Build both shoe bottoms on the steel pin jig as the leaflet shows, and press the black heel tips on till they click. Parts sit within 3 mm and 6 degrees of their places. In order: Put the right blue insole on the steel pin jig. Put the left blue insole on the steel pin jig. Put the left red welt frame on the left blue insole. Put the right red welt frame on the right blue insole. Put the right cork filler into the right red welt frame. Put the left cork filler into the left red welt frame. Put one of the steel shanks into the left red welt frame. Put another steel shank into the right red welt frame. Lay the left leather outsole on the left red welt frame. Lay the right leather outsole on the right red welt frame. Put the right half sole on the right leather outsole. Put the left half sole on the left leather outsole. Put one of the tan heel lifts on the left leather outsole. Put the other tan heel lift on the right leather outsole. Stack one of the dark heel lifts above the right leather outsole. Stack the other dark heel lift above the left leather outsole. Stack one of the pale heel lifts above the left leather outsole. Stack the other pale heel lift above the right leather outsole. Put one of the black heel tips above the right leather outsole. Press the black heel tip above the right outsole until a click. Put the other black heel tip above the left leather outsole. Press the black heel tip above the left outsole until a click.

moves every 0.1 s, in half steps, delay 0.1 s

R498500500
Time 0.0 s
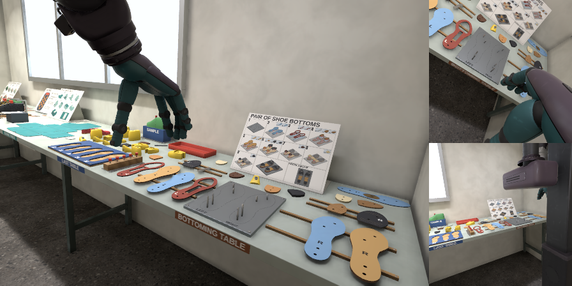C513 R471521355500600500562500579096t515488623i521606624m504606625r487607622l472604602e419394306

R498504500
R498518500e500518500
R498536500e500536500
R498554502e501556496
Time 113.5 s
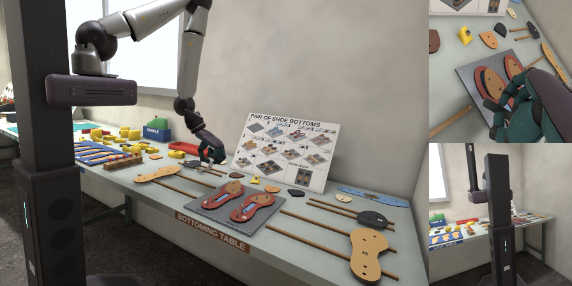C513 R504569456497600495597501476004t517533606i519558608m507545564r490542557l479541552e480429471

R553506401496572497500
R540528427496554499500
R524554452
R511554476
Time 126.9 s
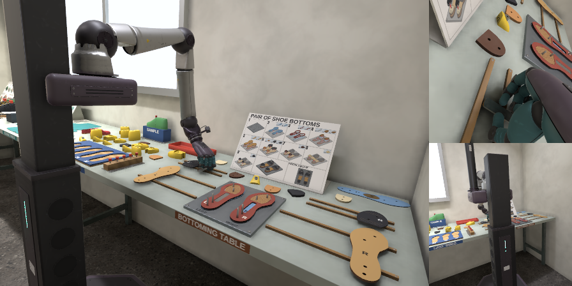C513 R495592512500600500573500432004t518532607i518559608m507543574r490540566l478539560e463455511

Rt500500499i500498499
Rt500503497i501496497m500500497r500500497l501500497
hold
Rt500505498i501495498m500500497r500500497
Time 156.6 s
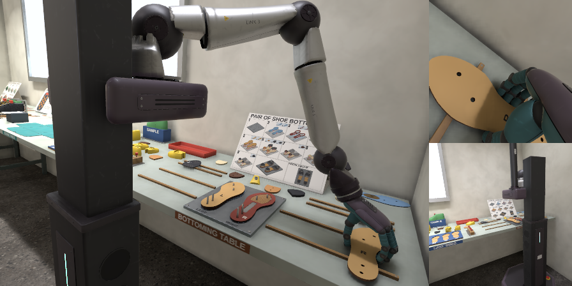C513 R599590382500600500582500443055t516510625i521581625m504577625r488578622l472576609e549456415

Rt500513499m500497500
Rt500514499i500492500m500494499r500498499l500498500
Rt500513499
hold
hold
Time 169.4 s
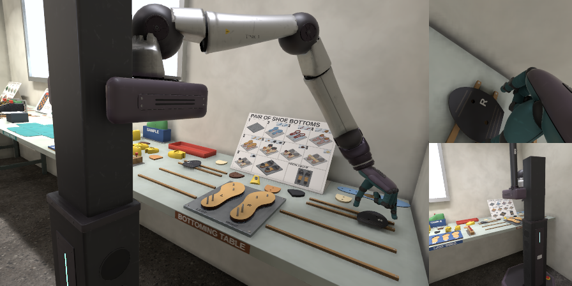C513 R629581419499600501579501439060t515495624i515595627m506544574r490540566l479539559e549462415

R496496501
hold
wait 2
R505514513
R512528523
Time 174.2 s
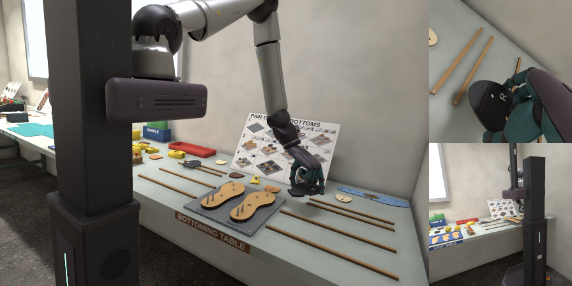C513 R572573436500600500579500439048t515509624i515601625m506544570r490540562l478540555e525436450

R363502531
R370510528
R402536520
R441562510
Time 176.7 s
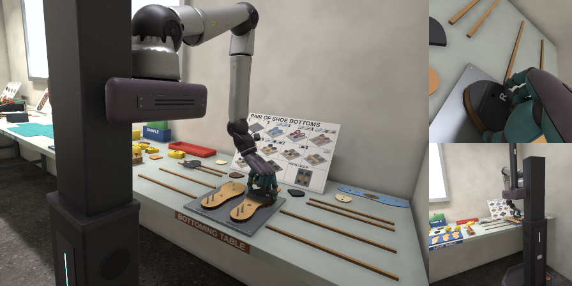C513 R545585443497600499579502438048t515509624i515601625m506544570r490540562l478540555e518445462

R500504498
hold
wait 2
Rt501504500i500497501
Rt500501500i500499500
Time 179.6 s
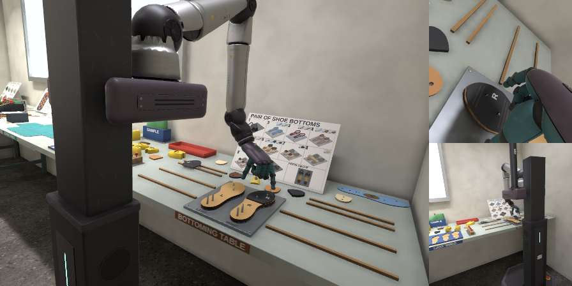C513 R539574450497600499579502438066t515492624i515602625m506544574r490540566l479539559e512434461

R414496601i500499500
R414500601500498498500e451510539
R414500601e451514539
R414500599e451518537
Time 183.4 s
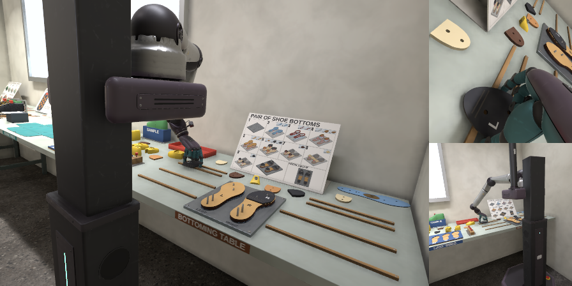C513 R479590529500600500584500446054t515499625i515593625m506544574r491540566l479539559e474473485

Rt500499500i500499500
Rt500503500i500497500m500500499r500500499l500500499
Rm500500497r500500497l500500498
Rt500505500i500496500
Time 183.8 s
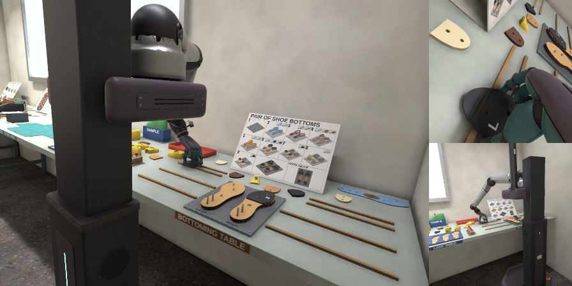C513 R479590529500600500584500446053t515499624i515591625m506544573r491540566l479539559e474473485

Rt500505501i500496501m500500497r499500497l500500498
Rr499501498
hold
Rt500504500m500500499
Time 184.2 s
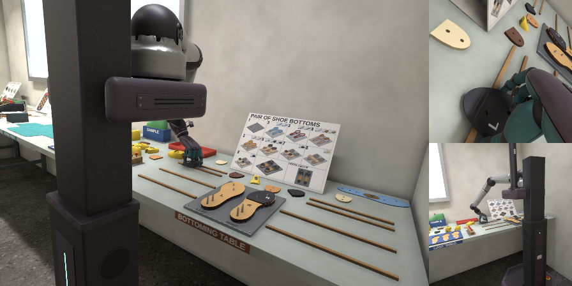C513 R479590529500600500584500446052t515500625i515591626m506544570r490541562l478539556e474473485

hold
R501490496
R501474496
R501446494e502450498
R504416491
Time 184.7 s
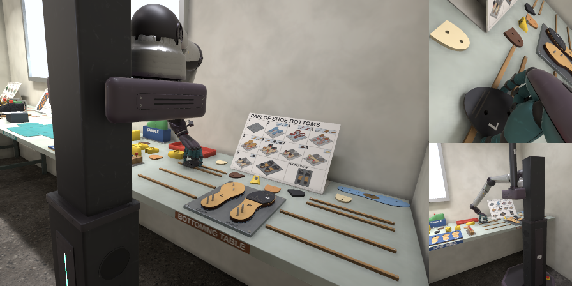C513 R479587529500600500585500447052t515500624i515591626m506544569r490541562l478539556e474469485

R518408471
R537428438
R558458406
R568482390
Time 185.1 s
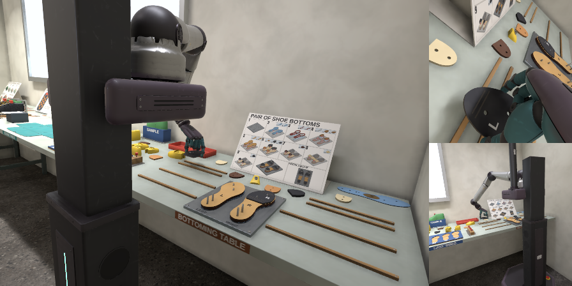C513 R482574523500600501585501447052t515500624i515591626m506544569r490541562l478539556e480453482

R571492384
R572498382e540446474
R572498382
R572498382498498500500
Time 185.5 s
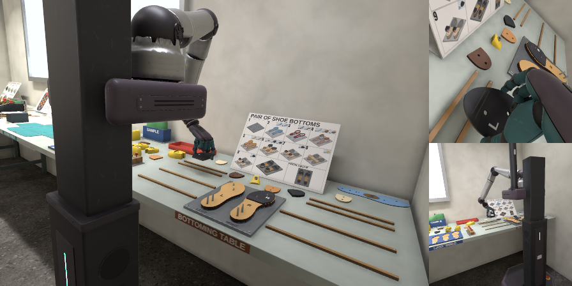C513 R495573503500600501585501447052t515500624i515591626m506544569r490541562l478539556e488442477

R572498382
R572498382
R572498382
R572498382
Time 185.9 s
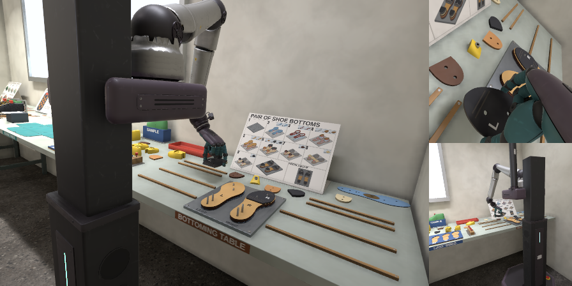C513 R507573483500600500585500448052t515500624i515591626m506544569r490541562l478539556e494437472

R571500384
R569504384e524492485
R557522402
R538550434
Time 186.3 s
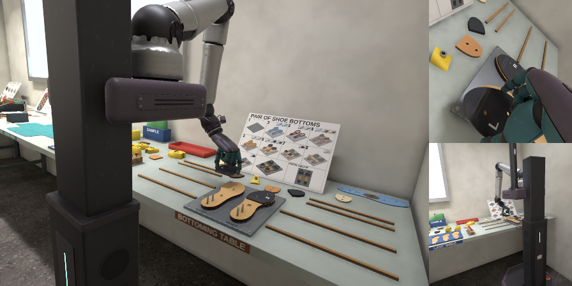C513 R520574463500600500585500447052t515500624i515591626m506544569r490541562l478539556e499435469

R519558467
R507542487
R503518495
hold
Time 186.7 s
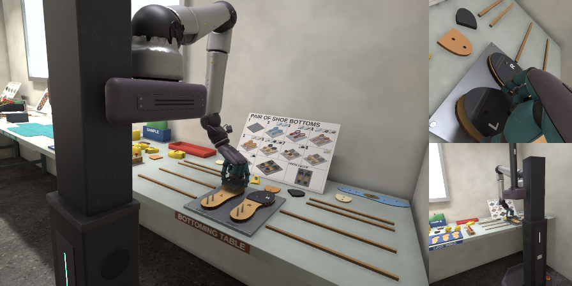C513 R523582458500600500585500447052t515500624i515591626m506544569r490541562l478539556e501443472

hold
hold
R498504500498498500500t499504500l501501499
R498506502494498501500
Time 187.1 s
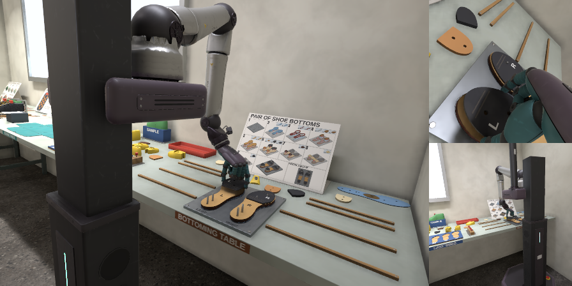C513 R523582457500600500585500448052t515500624i515591626m506544569r490541562l478540556e501443472

R498508502
R500508500
R500512498
R501512496
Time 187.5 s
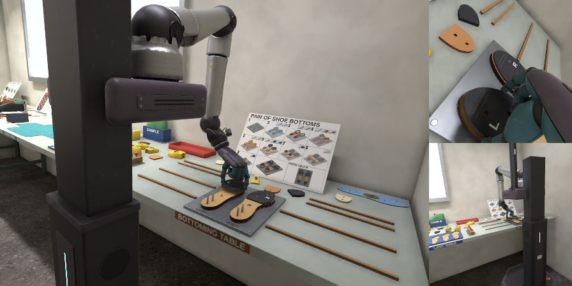C513 R523584458500600497585499448052t514500624i515591626m506544569r490541562l479540556e501445472

R500510498
hold
hold
hold
R500502498
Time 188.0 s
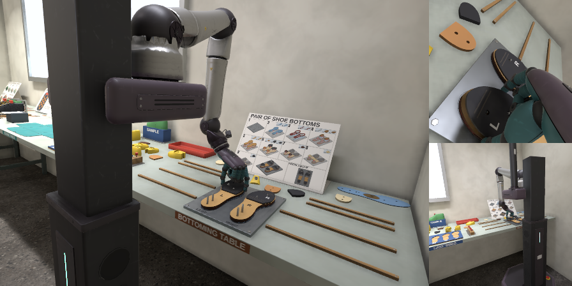C513 R523585458500600497585499448052t514500624i515592626m506544569r490541562l479540556e501446473

R500504498
R500506498
R498506498t501503501i501497500
R498506498t500501500i500499500
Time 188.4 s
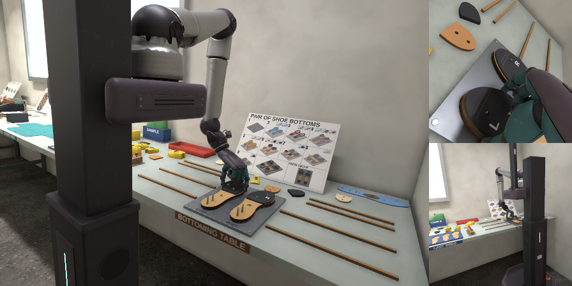C513 R523586458500600497585499448053t514500624i515592626m506544569r490541562l479540556e501447473

Rt500499500i500501500
Rt500497500i500503501
Rt500496500i500504500
Rt500495500i500505500m500500502r500500502l500500502
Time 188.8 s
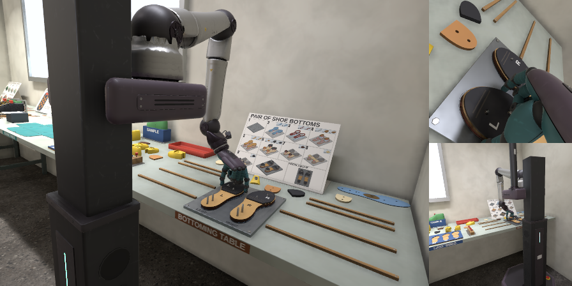C513 R523586458500600497585499448058t514497624i515596626m506544569r490541562l479540556e501447473

Rt500497500i500503499m500500504r500499503
Rt500500501i500501500
R500492498m500500503r500500502l500500501
R500464498t501501500r500500502l500500501
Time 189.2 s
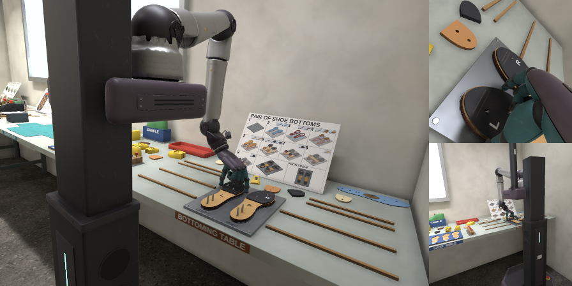C513 R523586458500600497586499448062t514494625i515599625m506544573r490540565l478540558e501447473

R500430498
R501408496l500499501
R501408496
R501438496
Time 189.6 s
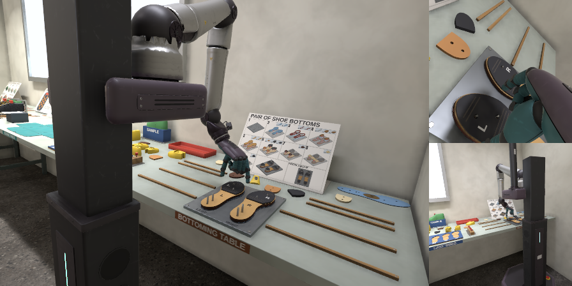C513 R523573458500600497586499448062t515495624i515598626m506544574r490540566l478539559e500434468

R500468498l501500501
hold
hold
hold
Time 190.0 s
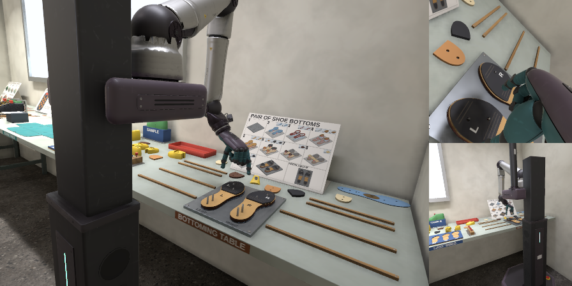C513 R523569458500600497585499448062t515495624i515599626m506544574r490540566l479539560e500430466

hold
Ri500501500
Rt500497500i500504499
Rt500495500i500506499
Rt500494499i500506498
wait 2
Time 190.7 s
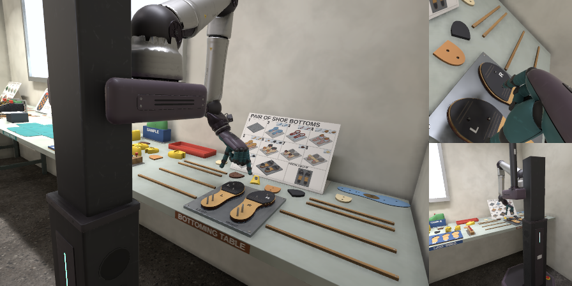C513 R523569458500600497585499448070t515488623i515603625m506544574r490540566l479539560e500430466

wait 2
B500501500
B500506500
B501515500
B501527500
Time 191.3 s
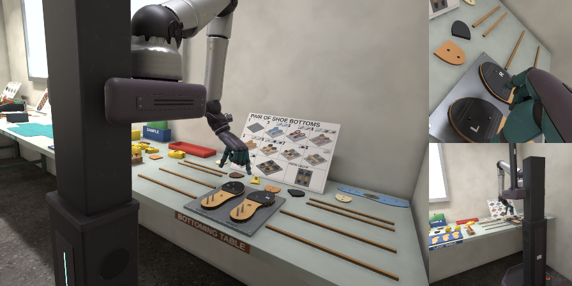C513 R522569459499600497585499448070t515488623i515603625m506544574r490540566l479539560e498430467

B501537500
B501547500
B502554501
B502560501
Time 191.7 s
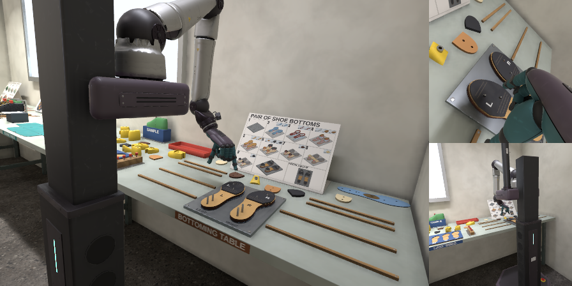C513 R507569471499600497586499448070t515488623i515603625m506544574r490540566l479539560e484430480

B502564501
B502567500
B502567500
B502565500
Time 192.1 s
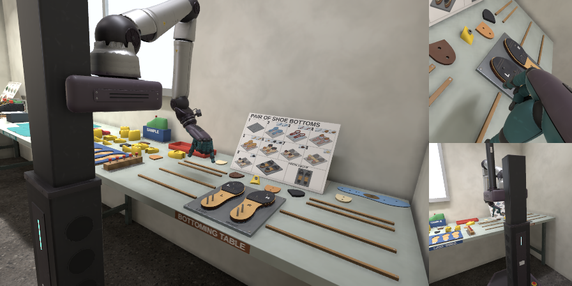C513 R485569490500600497586499448070t515488623i515603625m506544574r490540566l479539560e462430498

B502561501
B502556501
B501549500
B501540500
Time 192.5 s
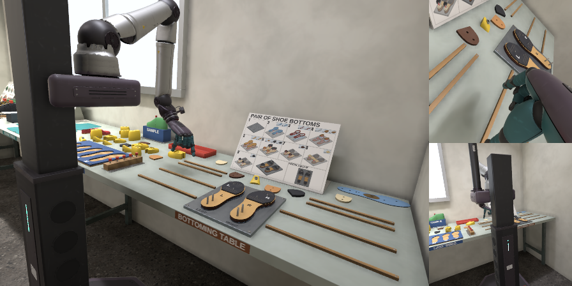C513 R466569505500600497586499448070t515488623i515602625m506544574r490540566l479539560e443430513

B501530500
B501520500
hold
hold
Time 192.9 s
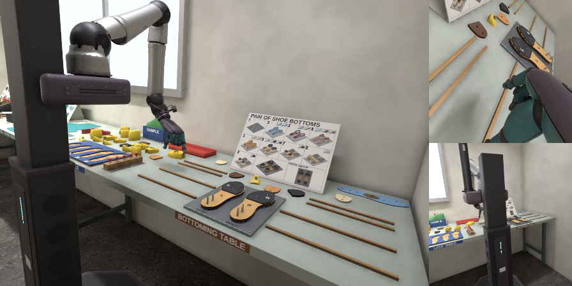C513 R459569511500600497586499448070t515488623i515602625m506544574r490540566l479539560e436430519

hold
hold
hold
hold
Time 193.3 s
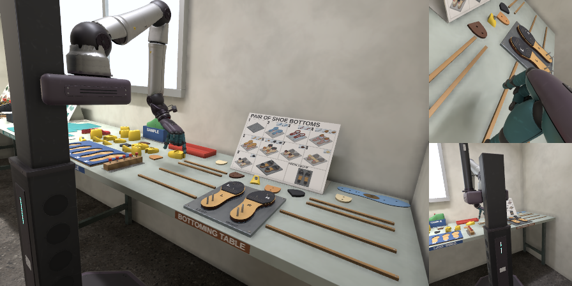C513 R459569511500600497586499448070t515488623i515602625m506544574r490540566l479539560e436430519

hold
hold
R484500519500478500500t500504501i500495501
R465500542502454500500t500511502i500488501
